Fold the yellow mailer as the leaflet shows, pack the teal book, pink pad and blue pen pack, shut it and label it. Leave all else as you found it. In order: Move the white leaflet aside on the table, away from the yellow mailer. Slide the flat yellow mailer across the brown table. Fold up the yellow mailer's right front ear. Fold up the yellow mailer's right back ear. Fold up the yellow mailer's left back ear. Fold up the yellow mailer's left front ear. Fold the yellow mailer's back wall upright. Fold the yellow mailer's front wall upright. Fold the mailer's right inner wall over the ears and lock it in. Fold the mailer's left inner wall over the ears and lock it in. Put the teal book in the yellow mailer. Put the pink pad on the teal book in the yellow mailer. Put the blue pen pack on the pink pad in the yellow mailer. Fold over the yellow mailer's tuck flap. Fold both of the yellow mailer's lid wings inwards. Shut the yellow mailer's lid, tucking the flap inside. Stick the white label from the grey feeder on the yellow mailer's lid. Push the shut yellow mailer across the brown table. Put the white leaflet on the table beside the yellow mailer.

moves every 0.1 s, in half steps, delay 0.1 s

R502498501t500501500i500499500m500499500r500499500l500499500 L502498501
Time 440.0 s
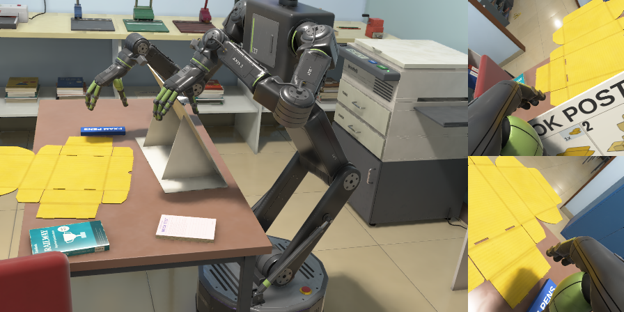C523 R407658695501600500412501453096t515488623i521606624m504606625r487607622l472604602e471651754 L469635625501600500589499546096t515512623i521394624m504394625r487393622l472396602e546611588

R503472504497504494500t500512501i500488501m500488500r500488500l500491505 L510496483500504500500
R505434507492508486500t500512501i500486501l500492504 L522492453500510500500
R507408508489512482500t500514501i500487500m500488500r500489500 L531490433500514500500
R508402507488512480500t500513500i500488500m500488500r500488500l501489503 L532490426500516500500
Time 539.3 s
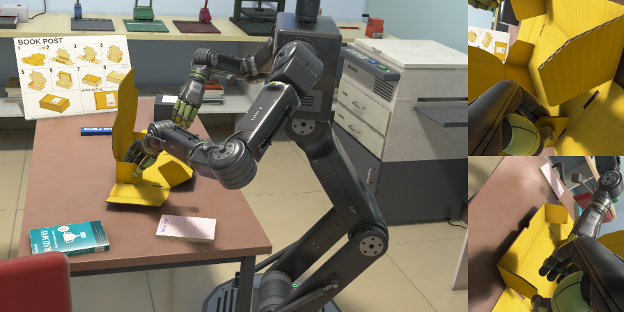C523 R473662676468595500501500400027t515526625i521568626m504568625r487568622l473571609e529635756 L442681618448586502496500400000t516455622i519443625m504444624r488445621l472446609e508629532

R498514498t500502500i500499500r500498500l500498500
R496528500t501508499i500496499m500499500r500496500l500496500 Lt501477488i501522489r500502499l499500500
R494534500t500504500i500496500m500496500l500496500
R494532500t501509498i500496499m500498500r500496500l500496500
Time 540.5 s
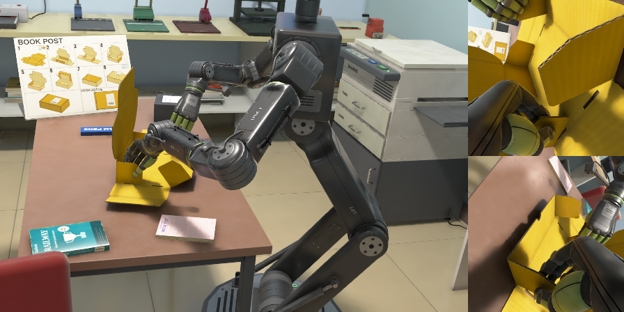C523 R470673674468595500502500400009t515535624i521560626m504559625r487557622l472558609e530639754 L442681618448585503496501400000t516455622i519443625m504444624r487445622l471446609e508629532

R488500496500500498500m500495500
R478502499500500494500m500495500 Lt501477488l501501500
R474504501500500494500t501513497i500494499m500498499r500502500l500502500
R474504501500500494500t500506500i500496500m500498500r500500499l500499500
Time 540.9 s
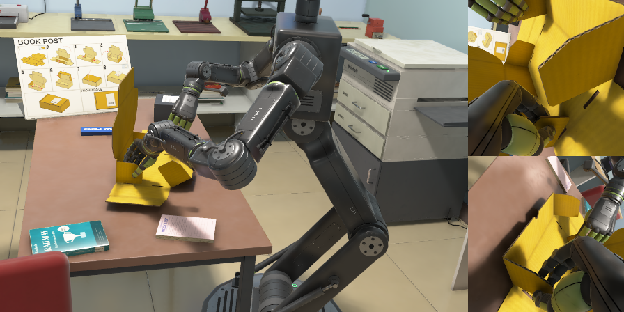C523 R468673673470595500502500400011t515531624i521563625m504553625r487551622l472553609e528639752 L442681618448585502496501400000t516455622i519443625m504444624r488445622l472445609e508629532

R476506501500500494500t500504500i500496500
R474508499500500496500t499496501i500497501m499500500r500499500
R476512501500500496500i500496500m500500499
R478512501500500496500i500495500
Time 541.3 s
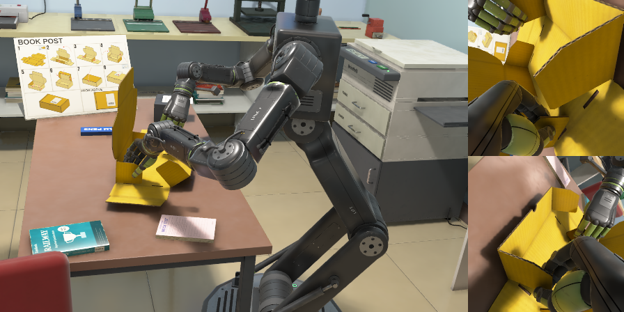C523 R462675674474597499502500400004t515536624i521558625m504552626r487551621l472553609e524640750 L442681618448585502496501400000t516455622i519443625m504444624r488445622l472446609e508629532

R482514501500500494500t500499500i500494500
R484516501t501507498i500498499m500499500
R484514501502500496500t502520493i499492496m500495498
R486514501502500496500t503530487i499487493m501492496
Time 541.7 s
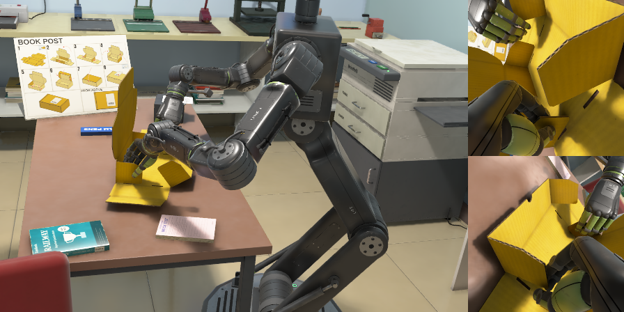C523 R458678674478597499502500400002t515535624i521552626m504552625r487551622l472552609e521640747 L442681618448585503496501400000t516455622i519443625m504444624r488445622l472446609e508629532

R490512500t504528486i499486493m501492496
R498510498t504525487
R500508500t503517492i500488495m500496498 Ll499500500
R502508500t502508496i502492497m499498499
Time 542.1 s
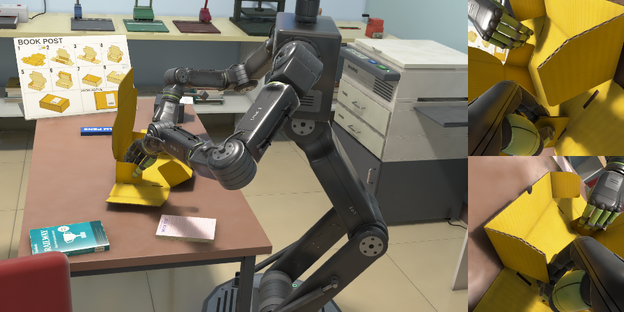C523 R456681674480598500502500400000t515546621i518553625m505549624r487551622l472552609e519641745 L442681618448585503496501400000t516455622i519443625m504444624r488445622l472446609e508629532

R502506500t501500499i502497499m499500500
Rt500494501i501500500m499502501 Lt500478489l501500500
hold
Rm500501501
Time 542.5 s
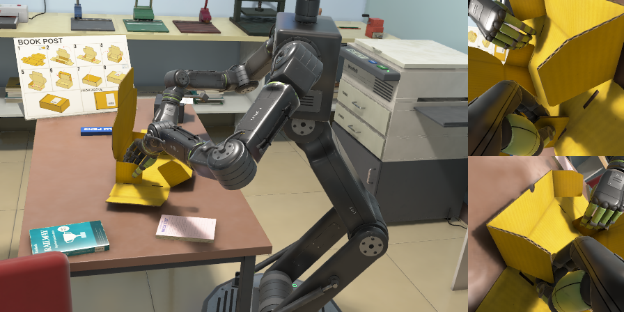C523 R456682674480598500502500400000t515542622i522553625m504550624r487551622l472552609e519641745 L442681618448585503496501400000t516455622i519443625m504444624r488445622l472446610e508629532

Rt500504499i499497499m500499500
Rt500498502i500498501m500500501
R502496500
Rt500499501
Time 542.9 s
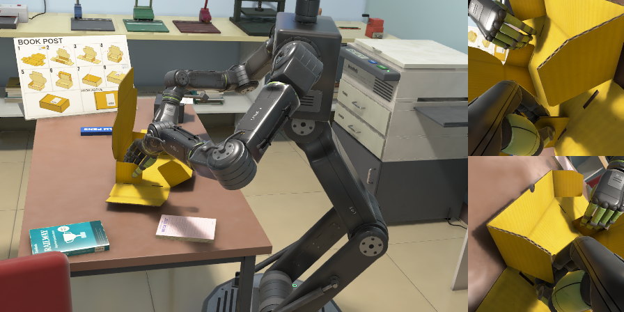C523 R456682674480598500502500400000t515540623i522553626m503550625r487551622l472552609e519641745 L442681618448585503496501400000t515455622i519443625m504444624r488445622l472446610e508629532

Rt500502501
Rt500503500i499499499
R502498500t500504500
Rt502512496i499492497m501496498
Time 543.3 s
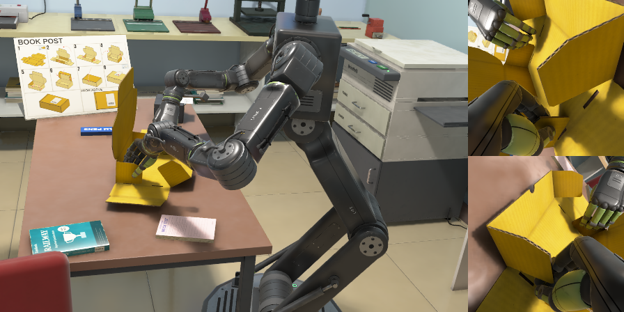C523 R456682674480598500502500400000t514541624i521552626m503551626r487551622l472552609e520641745 L442681618448586503496501400000t515455622i519443625m504444624r488445622l472446610e508629532

Rt503523489i499486494m501493496 L500512496498500502500t499483492i501517493m501505498r499501499
Rt502515493i499489496m501495497 L500512498496498508500t498487494i502514494m501504498r499501500
Rt501505498i498494498m500499499 L500514498494496512500t498490496i502512496m500503499
Rt500498500i498498499m500501500 L500516500493494514500t498492497i501510496r500501500
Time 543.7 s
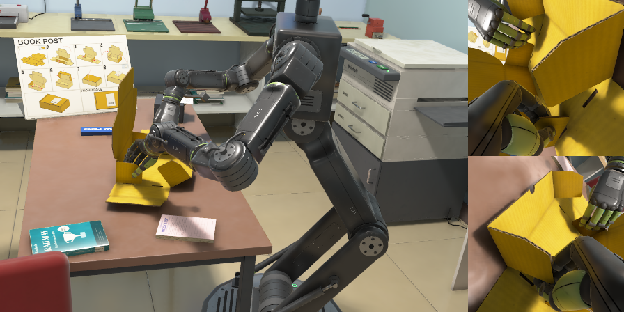C523 R456682674479598500502500400000t515544623i523551626m504549625r487551622l472552609e520641745 L442681618444583501497500400000t516456622i521443625m504444624r487445622l472446610e509630532

Rm499500500 L500520498493494518500t497494498i499508497m500502499
Ri500498499m500499500 L500522498495494520500t498494498
L498524498495496518500t498494498i499507498m501500500r501502499
L498524498495496516500t500494498
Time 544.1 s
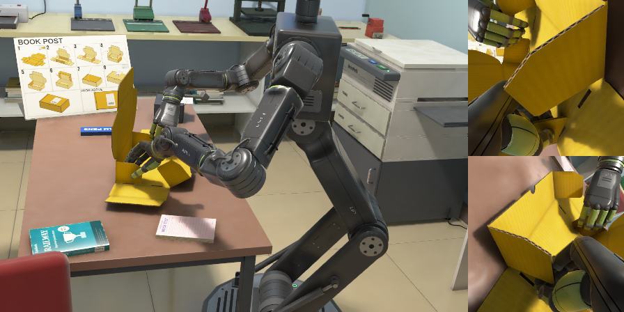C523 R456682674480598500502500400000t514541623i522551625m504549625r487551622l472552609e520641745 L442683618433574497501496400000t512458623i521444625m504444624r487445622l472446610e513635533

L496520498495496516500t502493498i500506498
L498520496495496514500t503494498m499500500r501500500
L498520496496498510500t504492498i500505498
L498522496496498508500i500504499m500501500r500499501
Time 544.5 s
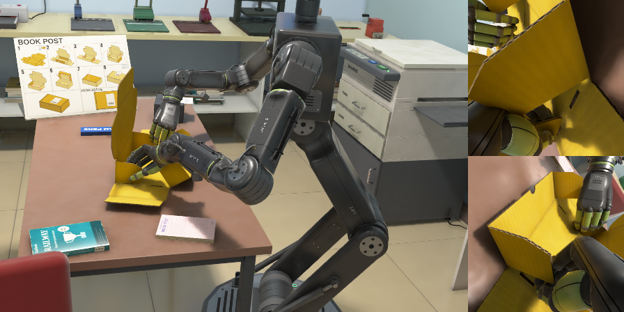C523 R456682674480598500502500400000t514541623i522551625m504549625r487551622l472552609e520641745 L441685618426567493504494400000t512459623i521445624m504444624r488446621l472446610e518640535

L496528496496498508500t504491497i499504499r500501500
L494536494496498508500
L494540492498500508500
hold
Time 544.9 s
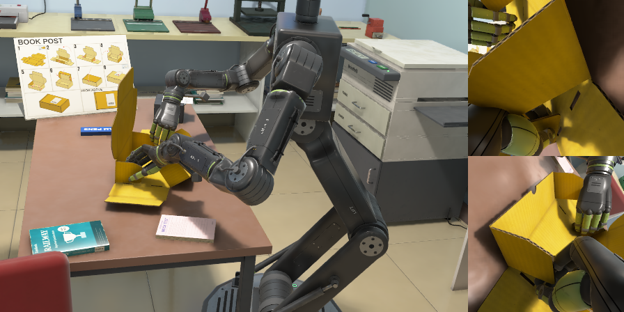C523 R457682674479598500502500400000t514541623i522551625m504549625r487551622l472552609e520641745 L440685619425566493505494400000t514458623i521444625m504444624r488446622l472446610e518641537

Rt501503500i499497499
hold
hold
R498488490 Lt503485493i500510496m500503498r500502499
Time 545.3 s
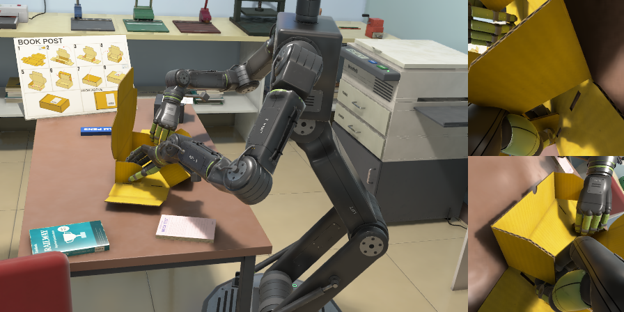C523 R457682674479598500502500400000t514541624i521551626m504549625r487551622l472552609e520641745 L440686619426566493504494400000t514458623i520444625m504445624r488447621l472446610e517641537

R497480484t501502499 Lt505473486i499516493m500506497r500504498
R497484486500498500500t501500500i500499500m500502500r500502500l500502500 Lt506470483i499519491m500507496l501501499
Rt501497500i500503500m500505500r500505500l500505500
Rt501496500i500506500m500507500r500506500l500506500 Lt506471484m501507497
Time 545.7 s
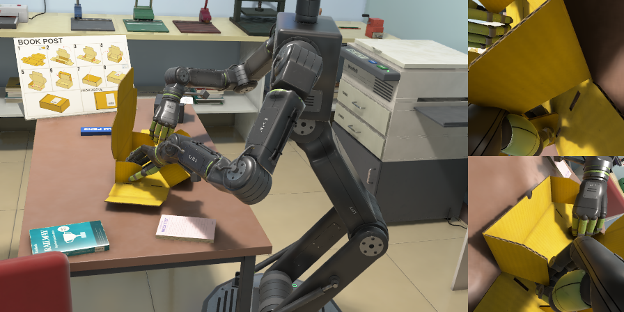C523 R456679672479598499503500400000t514541624i521552626m504550625r487552622l472554609e518641745 L440686619426567493504494400000t514456622i517444625m504445624r488447621l473447609e517641537

Rt501496500i500506500l500505500
Ri500504500
Rt500496501i500504500m500504501r500504500l500504500
Rm500503500
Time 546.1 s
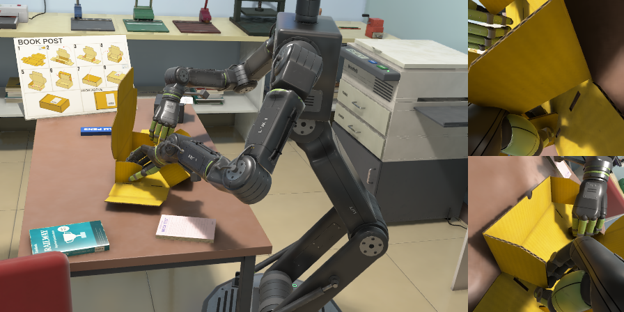C523 R456679672479598499503500400005t515537624i521557626m504557625r487557622l472559609e518641745 L440686619426567493504494400000t513456622i517444625m504445624r488447621l473447609e517641537

hold
Rt500499500m500501500
R500498496t500497500i500503500m500503500r500503500l501503500
R500490498m500503500
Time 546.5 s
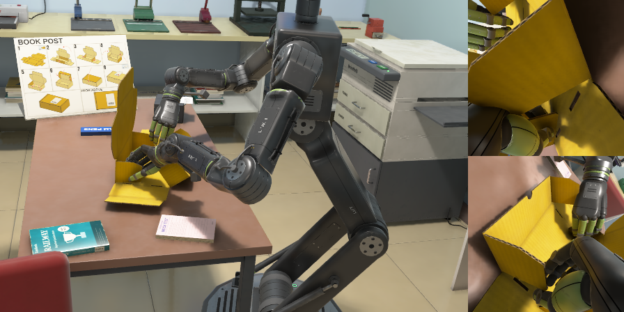C523 R456679672479598499503500400011t515534625i521560626m504560625r487561622l472562609e518641745 L440686619426567493504494400000t513456622i517444625m504445624r488447621l473447609e517641537

R500478498t500495500i500504500m500505500r500504500l500504500
R498460502i500503500r500503500l500503500
R498446502t500496500i500504500m500504500r500504500l500504500
R498442504500502500500t500497500i500503500m500503500l500503500
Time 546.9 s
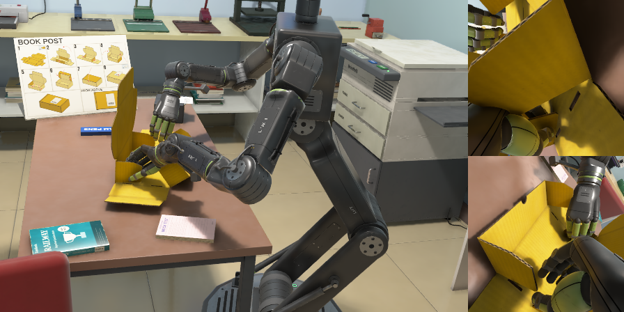C523 R456672673479598499503500400022t515528625i521565626m504565625r487566622l473568609e516639746 L440686619426567493504494400000t513456622i517444625m504445624r488447621l473447609e517641537

R498448508498506498500t500497500i500503500m500503500r500503500l500503500
R497466520498514494500l500502500
R495484530496522492500t500498500i500502500m500502500r500502500l500502500
R496500538494530490500e527502517
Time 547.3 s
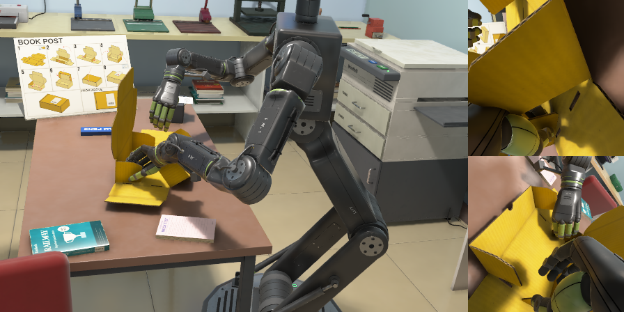C523 R456664676481598500495499400027t515526625i521568626m504568625r487569622l473570609e516636748 L440686619426567493504494400000t513456622i517444625m504445624r488447621l473447609e517641537

R494506542494534488500t500498500r500501500l500502500
R494510544493534486500i500501500m500501500l500501500
R494508544494534488500i500501500m500501500r500501500l500501500
R494508542494534488500
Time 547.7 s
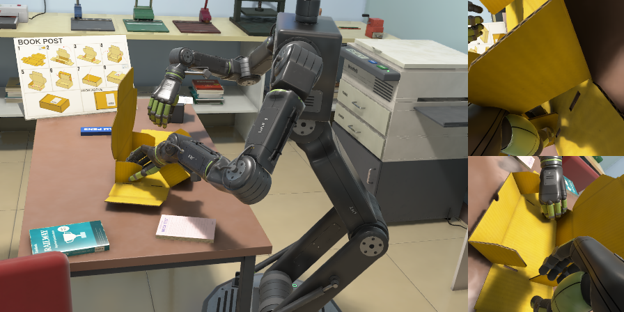C523 R455666686490599498471495404030t515524625i521569626m504570625r487570622l472572609e522636752 L440686619426567493504494400000t513456622i517444625m504445624r488447621l473447609e517641537

R494508542496532488500t500499500i500501500m500501500r500502500l500501500
R494510544496532488500i500501500l500501500
R494510544494534488500t500498500i500502500m500501500l500502500
R494508544494534488500m500501500
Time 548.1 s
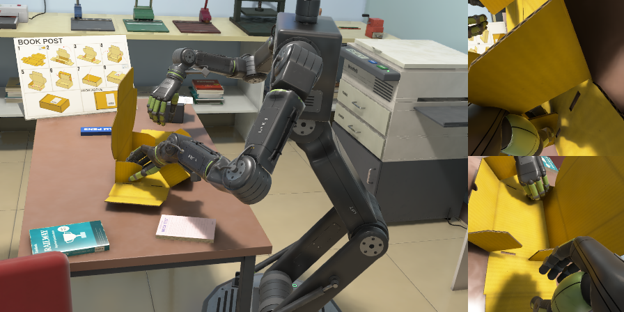C523 R455668696498600495448494415032t514523625i521571626m504571625r487572622l472573609e528635756 L440686619426567493504494400000t513456622i517444625m504445624r488447621l473447609e517641537

R494508544494534488500m500502500r500501500
R494510544494534488500m500501500
R496510544494534488500t501499500i500501500m500501500r500501500l500501500
R496508544496534488500
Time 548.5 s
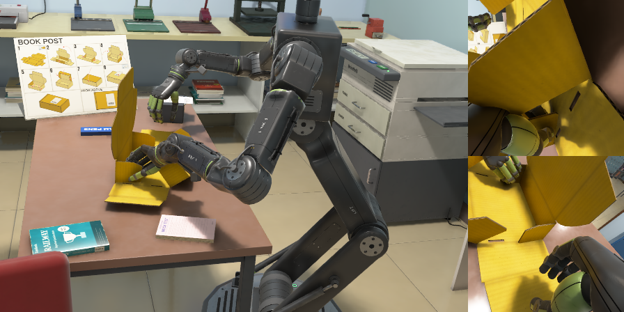C523 R454670705505599489428496431035t514522625i521572626m504572625r487573622l472574609e534633760 L440686619426567493504494400000t513456622i517444625m504445624r488447621l473447609e517641537

R494508544496534488500t500498500i500501500m500501500r500501500l500502500
R494510546494534488500l500501500
R494510544494534488500i500501500m500501500r500502500l500501500
R494508544494534488500t500499500
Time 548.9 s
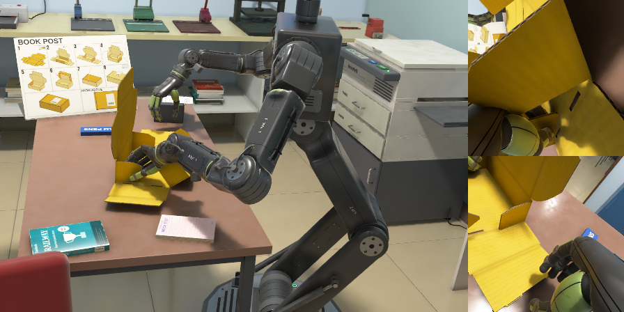C523 R453672715510598482412500452038t515520625i521573626m504573625r487574622l472576609e538631762 L440686619426567493504494400000t513456622i517444625m504445624r488447621l473447609e517641537

R496508542496532488500
R497504526498520492500
hold
hold
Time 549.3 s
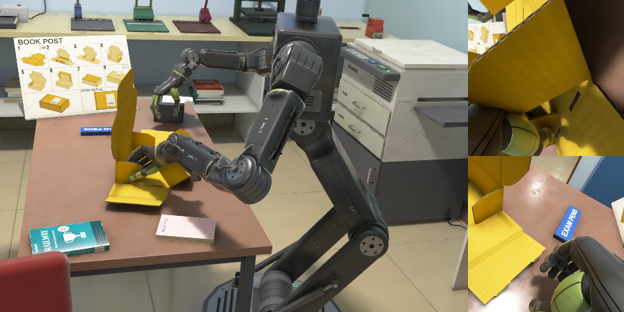C523 R453673723513596477405505469039t515520625i521574626m504574625r487575622l472576609e541630764 L440686619426567493504494400000t513456622i517444625m504445624r488447621l473447609e517641537

hold
hold
R498500496
R496500494
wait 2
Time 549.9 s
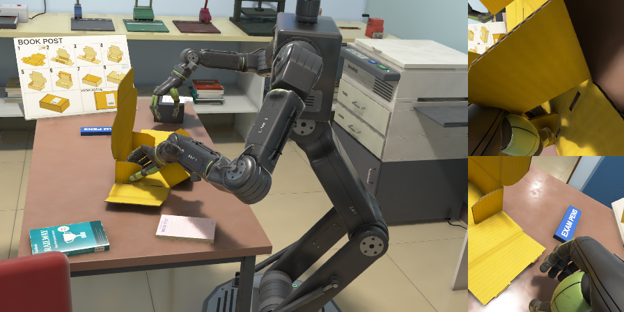C523 R452673722513596477405505469039t515520625i521574626m504574625r487575622l472576609e540630764 L440686619426567493504494400000t513456622i517444625m504445624r488447621l473447609e517641537

hold
R505488478502486506500t500506500i500494500m500495500r500495500l500496500 L498528488498500504500
R512478459506472512500 L497522486500502492500t506473485i503518492
R516474451509468514500t500506500i500494500m500495500r500495500l500496500 L497516486501502486500
R516474451509466514500t500505499i500496499m500498499r500496500l500496500 L498512488501502482500
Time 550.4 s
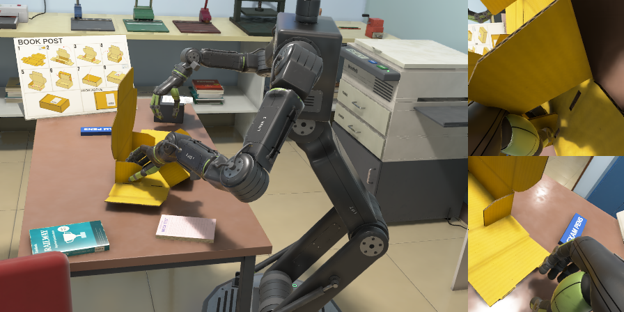C523 R454671717510598481410501457029t515525625i521568626m504569625r487571622l472573609e540630764 L440686619430571494502494400000t513456622i519444625m504445624r488447621l473447609e513637535

R516474453509466514500t501513497i499492498m500496499 L498512492501502478500t505474486i501518492m500506497
R516474453509466514500t500500499i500501500m500499500 L498512492501502476500
R518476453509466514500t500497501i500503501 L500514492499500474500
R516474453509468514500 L502516492499500472500
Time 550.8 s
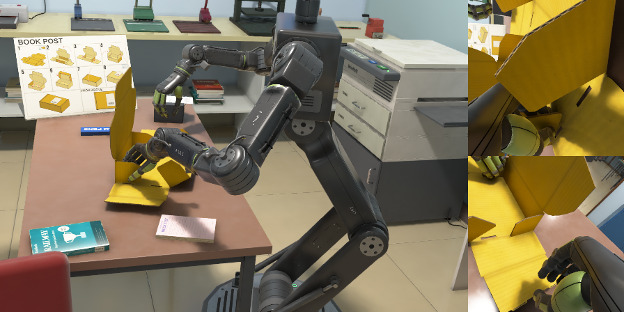C523 R457666709504599489422496438017t515533623i521563625m504566625r487567622l472569609e539629764 L439685619439579497500496400000t516457622i524444625m504446624r488448621l473447609e509633535

R516474453509468514500t500497501i500501500 L504518494499502472500
R518474453509466514500t500499500 L504518494499502472500
R518474453507466514500 L502516494499502470500
R516476453507466514500 L504516496499502472500t501473486i494518492m500504499
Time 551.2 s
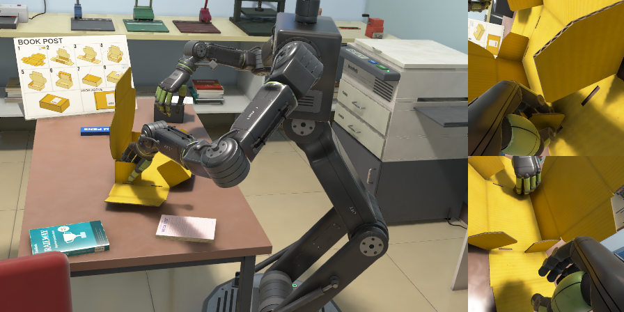C523 R460661699495600496440494420025t515527624i521567625m504567625r487567622l472569609e536629763 L439685618453589498499497400000t516457622i526445625m504446623r488448620l473447609e503630536

R516478455509468514500 L504516496497500480500
R518482455509468514500 L504514498498500490500
R518490453509466514500 Li501517493m501506498
R518502453509466514500
